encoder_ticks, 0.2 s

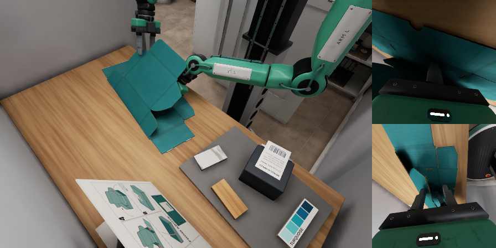R joints -40 26 9 127 43 -64 -82, 292 -311 122, 35 33 -88, -94 13 -32, 46. L joints -1 3 -64 87 -27 -47 68, 354 -154 18, 57 -39 -72, 24 92 -30, 0. Torso joints 871. Base. Camera 736 354 642, -46 -42 -78, -72 69 6
1596,2340,2148,3489,2540,1318,1115,46,2038,2083,1324,3033,1738,1512,2820,0,871,0,0,2048

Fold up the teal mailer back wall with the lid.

1598,2342,2148,3489,2542,1311,1119,45,2043,2079,1324,3009,1749,1516,2819,0,870,0,0,2048
